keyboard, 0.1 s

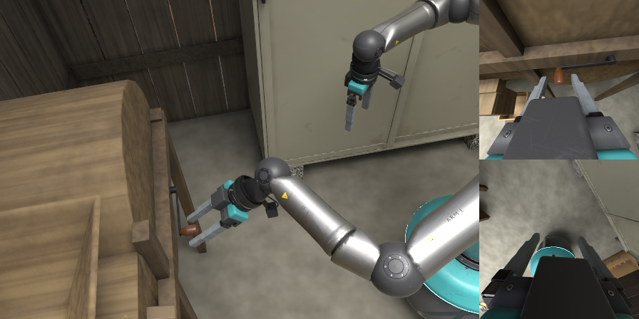R 226 912 827, 0 100 0, 59 0 80, 80. L -177 853 476, -76 64 -12, -15 1 99, 49. Camera 1573, -7 79 61, 100 9 0

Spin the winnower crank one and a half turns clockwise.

L> d15 w3 z17
